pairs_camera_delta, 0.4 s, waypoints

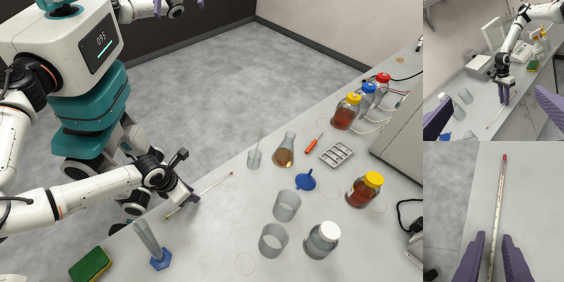R -62 178 801, 34 41 84, 60 60 -54, 27. L -98 -395 720, 0 96 -27, -96 7 27, 128. Camera 747, -2 -66 -75

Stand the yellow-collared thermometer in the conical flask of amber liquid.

R: position x=+2 y=+7 z=+9 rotation rx=-0.1 ry=+0.1 rz=+0.1 | L: position x=+0 y=+0 z=+0
